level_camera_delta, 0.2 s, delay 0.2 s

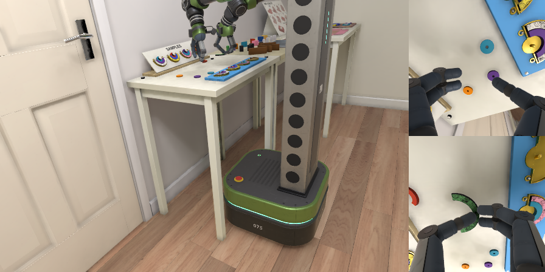R 86 235 1430, -4 100 3, 81 4 -59, 2, tips 0 -10 129, 12 9 131, -12 9 131. L -41 219 1249, -5 99 11, 29 12 -95, 48, tips 0 33 130, 12 -32 130, -12 -32 130. Base. Camera 1087, -4 44 90, 100 9 0

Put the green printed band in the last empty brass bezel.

R626511485502497504498t500510494i500492496m500491495 L358499492492552501501t500500500i500500500m500500500 B500500500
